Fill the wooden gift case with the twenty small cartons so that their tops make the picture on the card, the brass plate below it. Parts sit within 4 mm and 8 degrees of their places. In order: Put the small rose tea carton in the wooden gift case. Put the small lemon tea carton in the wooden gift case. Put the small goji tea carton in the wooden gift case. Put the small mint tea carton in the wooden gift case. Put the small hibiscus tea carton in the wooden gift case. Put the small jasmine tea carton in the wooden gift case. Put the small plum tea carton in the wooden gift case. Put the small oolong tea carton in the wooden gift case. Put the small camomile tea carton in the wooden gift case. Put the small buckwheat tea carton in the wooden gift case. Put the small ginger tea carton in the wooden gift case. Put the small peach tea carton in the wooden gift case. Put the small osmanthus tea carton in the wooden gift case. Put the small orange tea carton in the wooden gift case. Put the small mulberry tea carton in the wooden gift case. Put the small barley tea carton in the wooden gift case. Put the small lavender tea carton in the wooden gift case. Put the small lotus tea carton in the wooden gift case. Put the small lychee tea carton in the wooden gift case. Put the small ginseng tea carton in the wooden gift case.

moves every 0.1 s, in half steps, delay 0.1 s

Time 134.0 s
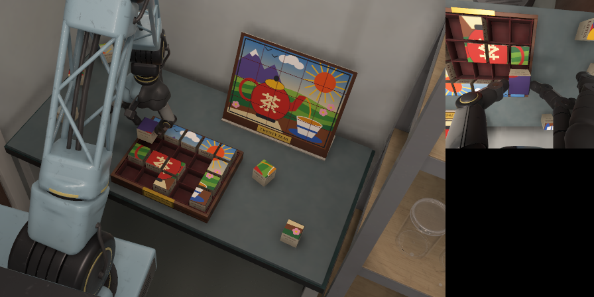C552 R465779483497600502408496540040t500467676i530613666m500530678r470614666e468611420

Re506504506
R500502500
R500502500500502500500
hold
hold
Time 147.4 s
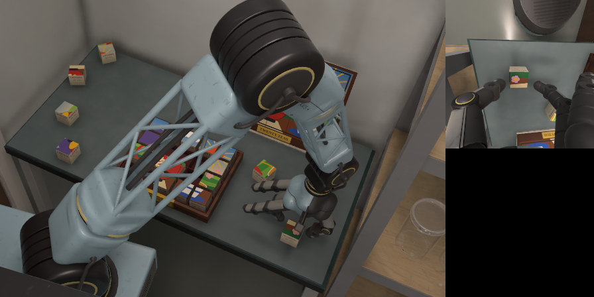C552 R560788419491599504410490543057t500459676i530619662m500539679r470625657e521619380

R499514501t500504500m500495499
R499526501t500505500m500494500
R499528501t500505500
R500524500t500505500m500495500
R500514500t500505500m500495500
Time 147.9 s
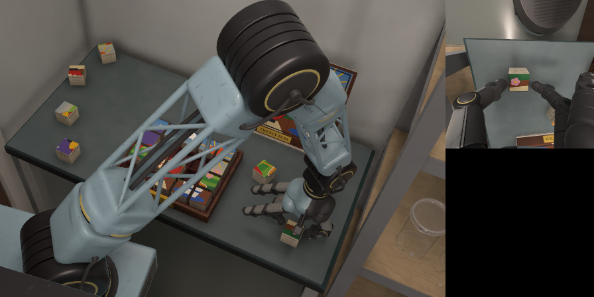C552 R560792419490599504410490543048t500463676i530619662m500534678r470625657e523621382

R500508500t500505500m500495500
Rt500501500m500495500
R499498499t500502500i500505496m500496499r500498502
R500474500t500502499i500503498r500494505
R496450501500504500500i500501499r500493506
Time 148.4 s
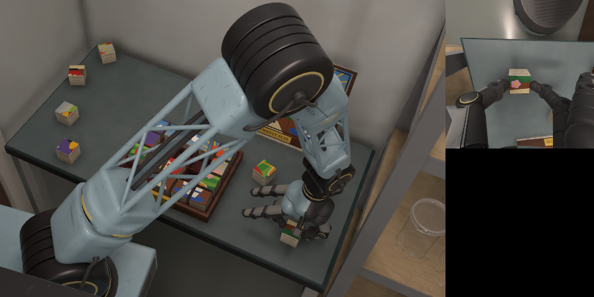C552 R560794419491599504410490543041t500466676i530619662m500530679r470625657e524622382

R477440508500524500500i500498501r500493505
R455448516500546500500i500498502r500494505
R432458527500568500500i500495503
R416464531500580500500
R410472531501580501500
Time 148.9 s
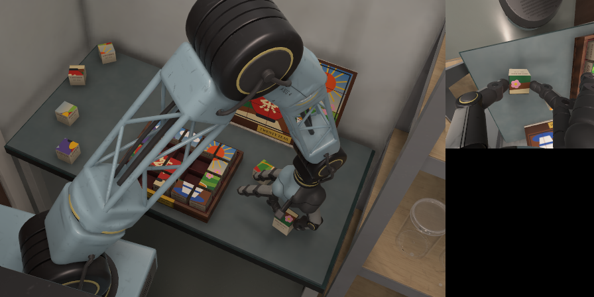C552 R552782422493599507427490567041t500466676i530618663m500530678r470615665e511612382

R413480531500572503500i500498502
R419486531500566503500
R423488530500562500500
R423490527500558500500
R423492527500554503500e443484516
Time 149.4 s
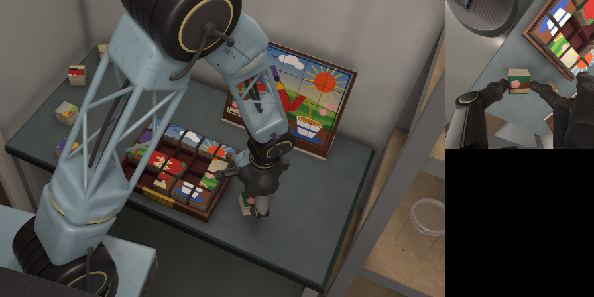C552 R531776430498599510482490598041t500466676i530614666m500530678r470614666e491604389

R427494529500552503500e452488511
R432496527500552500500e455488511
R433496526500550500500e455490514
R433496526501550501500e453492515
R436498526501548501500e453494518
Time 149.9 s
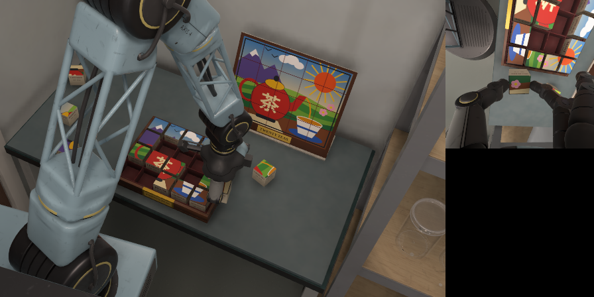C552 R512775437503599510529490595041t500466676i530613666m500530678r470614666e477601393

R435498525499546501500e452494519
R437498525499546501500e452496519
R439498526500546500500e452498519
R437500525500548500500e452500519
R436502523500548500500e452500519
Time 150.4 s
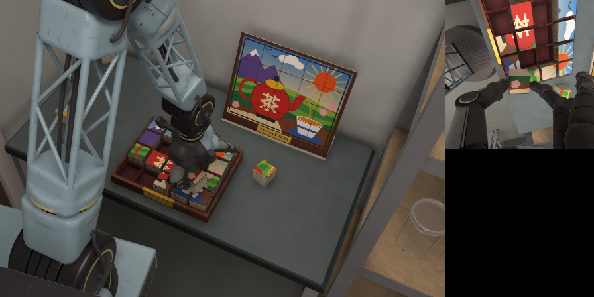C552 R496774443506600508566490575041t500466676i530613666m500530678r470614666e465600398

R437502525501548501500e453502518
R437502525501548501500e455502516
R436502526499550501500e457504516
R436502526499552501500e459506518
R436502526500552500500e462506518
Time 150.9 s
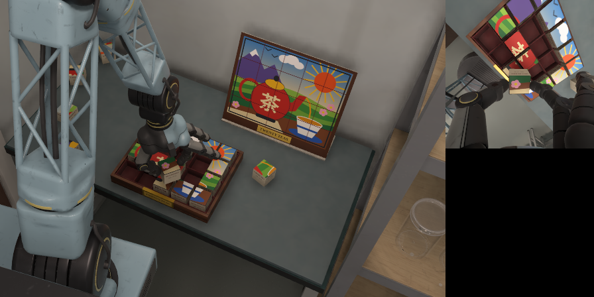C552 R480775449509600504591490540041t500466676i530613666m500530678r470614666e452601403

R437504525500554500500e463506519
R437506525501558501500
R436508526500562503500
R437508525499562501500
R443512522499560501500
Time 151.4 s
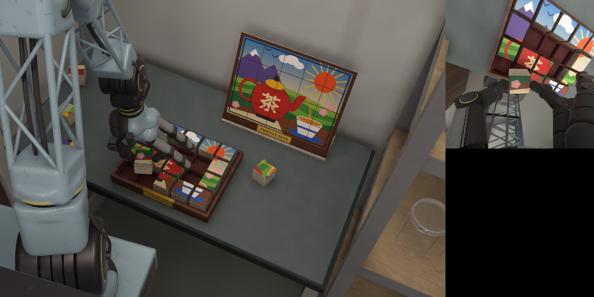C552 R464776456509600499599491491041t500466676i530613666m500530678r470614666e441603408

R457514519500546500500
R480518508501524501500
R496516504
R501510499
R501504499
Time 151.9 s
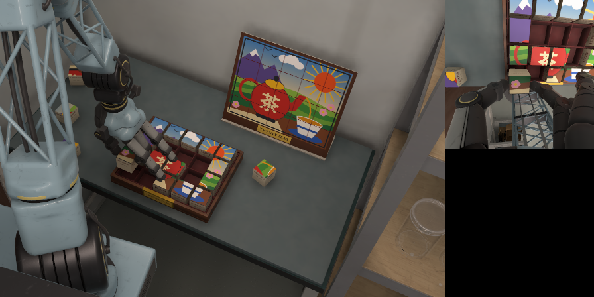C552 R455780459508600496591491459041t500466676i530613666m500530678r470614666e433606414

hold
R500500500500500500500
hold
hold
R500516500499500499500
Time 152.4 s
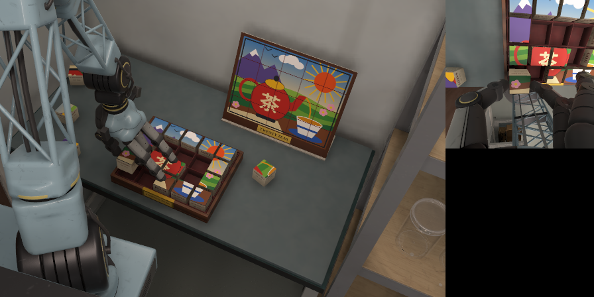C552 R455781459508600496591491459041t500466676i530613666m500530678r470614666e433607415

R501532501
R500540503
R500536500
R501528499
R500520500500500500500
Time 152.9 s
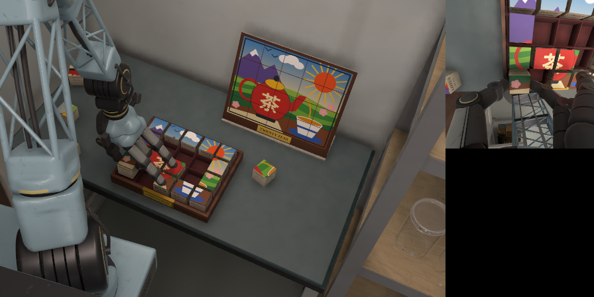C552 R455788459509600495591490459041t500466676i530613666m500530678r470614666e432611422

R500510500
hold
hold
R500500500
Rt500501500m500497499r500501499
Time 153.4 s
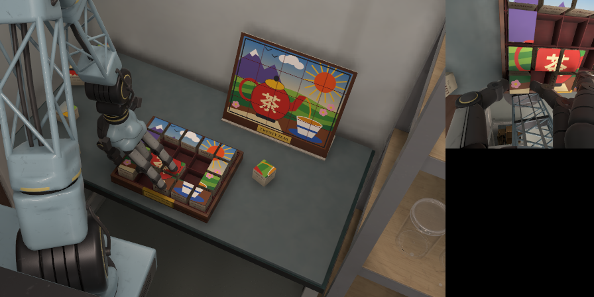C552 R455790459509600495591490459041t500466676i530613666m500530678r470614666e432613425

R500502500m500499500r500500499
R500502500t500499500m500501500r500500501
R500504500
Rt500499500m500501500
R500504500t500498500m500501500
R500500500t500497500m500503500
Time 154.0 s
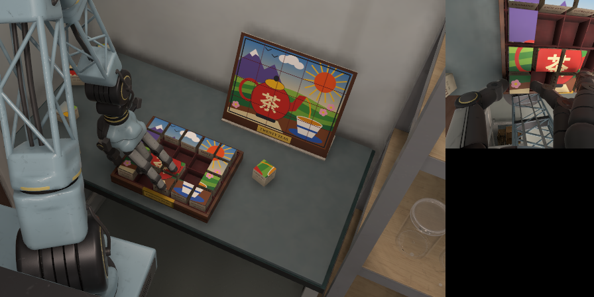C552 R455791459509599495591490459043t500465676i530613666m500532678r470614666e432613426

R500482500t500493500i500504497m500507500r500504497
R497464503500496500500t500495500i500507494m500507500r500507495
R477460519500482500500i500509493r500508493
R454468542500464500500i500507494r500506495
R433478566501444501500i500504496r500503497
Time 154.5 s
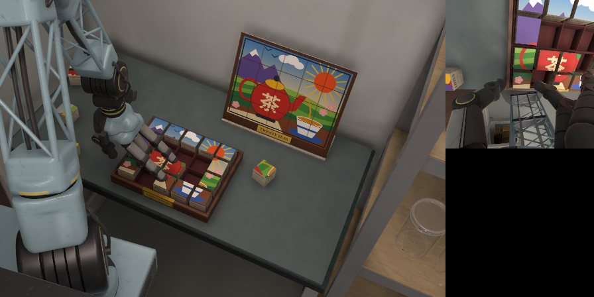C552 R452785462509600496594490467056t500459676i530622660m500539678r470620661e431610421

R420484578500430503500i500501499r500505496
R410492588499420504500
R405498592500414506500i500503497e508518531
R404502593500412506500i500505496e516524540
R407504594500412506500
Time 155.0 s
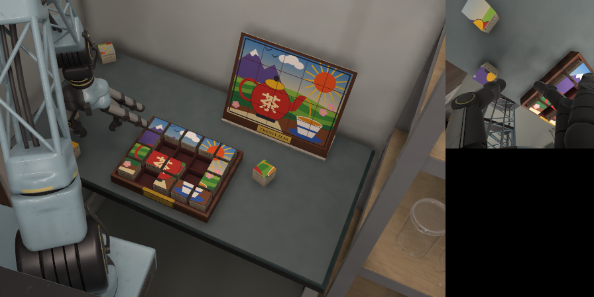C552 R430782483507600501594493533057t500459676i530621661m500539678r470624657e428612423

R407508591500416506500
R411512587500424506500
R427514574499436504500
R443516559500450503500
R468518534501472501500
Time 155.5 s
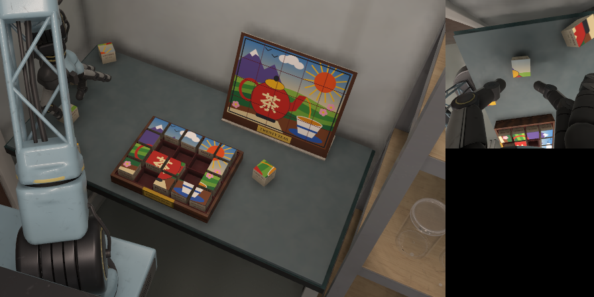C552 R409785502503600503557496582057t500459676i530623658m500539678r470625657e430622436

R487518510
R500512500
R501508499
hold
hold
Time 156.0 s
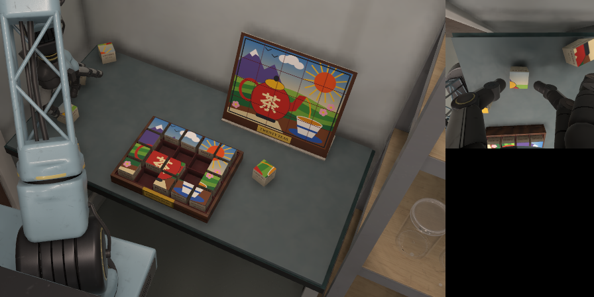C552 R405788507502600503546496589057t500459676i530623658m500539678r470625657e429626440

hold
R503514500t500502500i500501499m500498500
R504526499t500505500m500494500
R503530497
R501524499t500505500m500494500
R500516497t500505500i500502498m500494500
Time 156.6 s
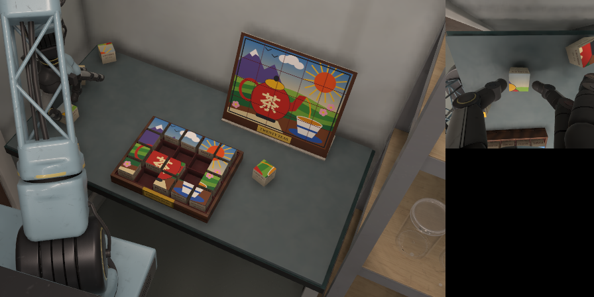C552 R405792507502600503546496589049t500462676i530623659m500535678r470625657e429628442

R500508500t500505500m500494500
R500502500t500505500m500494500
R500496500t500501500m500497499r500499500
R500474500499502501500t500502499i500500499m500496498r500497503
R504448499i500498501r500494505
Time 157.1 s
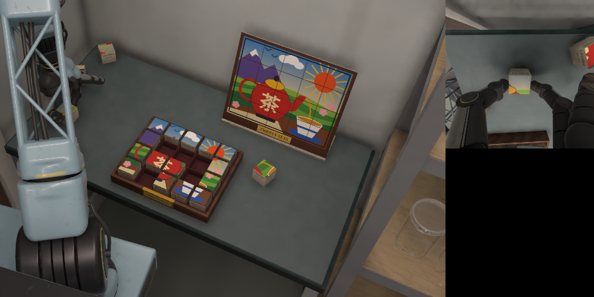C552 R405795506502600503546496589041t500466676i530622660m500530679r470624658e428629444

R526438489500512500500i500498501r500492506
R551448478500524500500i500501499r500496503
R575458468500538500500
R594466462500546500500
R607472455499554499500i500503497r500505496
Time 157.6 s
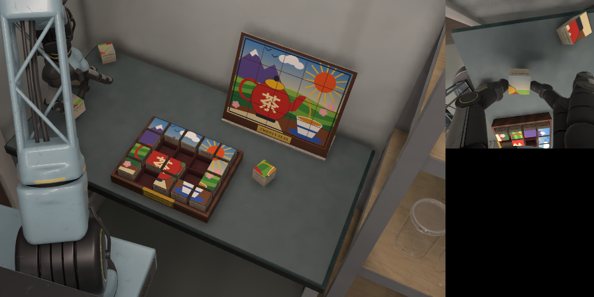C552 R414782503502600503560496580041t500466676i530615665m500530678r470613667e433620434

R615478452499560499500
R622482451500564500500
R625486448500566500500e541476468
R627492447497568500500
R625496448497568500500
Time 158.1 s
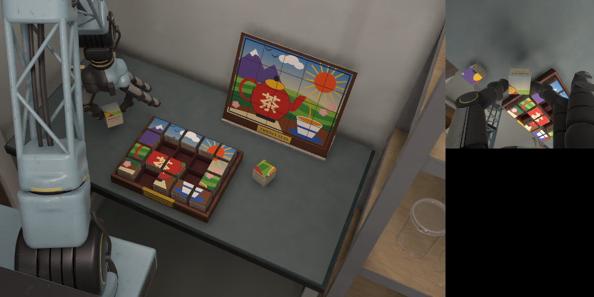C552 R444776491503600502592497538041t500466676i530612667m500530678r470614666e442611424

R622498448499566499500
R619500451499562499500
R612502455499556499500
R604508458499550499500
R585510464499542499500
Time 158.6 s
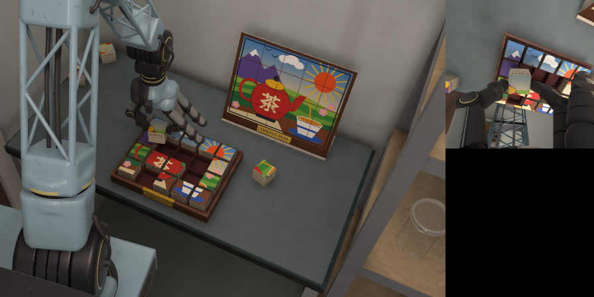C552 R475776478503600499598497482041t500466676i530612667m500530678r470615666e452609420

R565512473500532500500
R537514486501518499500
R511516494
R499514499499500499500
hold
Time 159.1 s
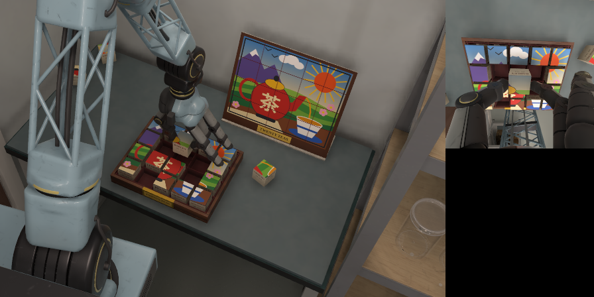C552 R489779472503600499591497459041t500466676i530612667m500530678r470615666e457610422

R500502500
R500500500
hold
hold
R500516500
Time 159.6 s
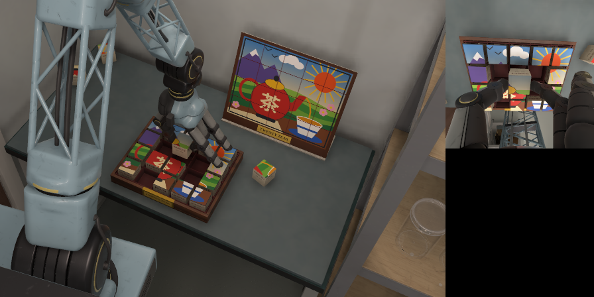C552 R489781472503600498591497459041t500466676i530612667m500530678r470615666e457611423

R499534501501498499500
R499544501
R500540500
R500530497
R500522500
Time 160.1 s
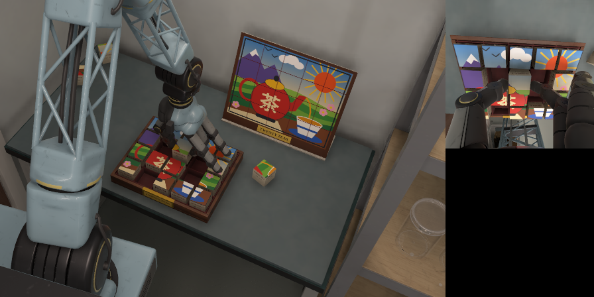C552 R489788472503600498591496460040t500466676i530612667m500530678r470615666e459615429

R500510500
R500504500
hold
hold
Rt500502500i500505496m500498500r500503498
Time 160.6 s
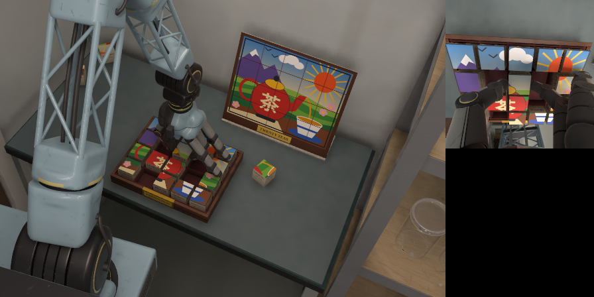C552 R489791472503600499591496460040t500466676i530612667m500530678r470615666e460617431

R500502500t500501500i500502499m500499500r500501499
R500504500t500499500i500501500m500501500r500499500
R500504500r500499501
R500504500t500499500m500501500r500497502
R500500500t500498500m500501500
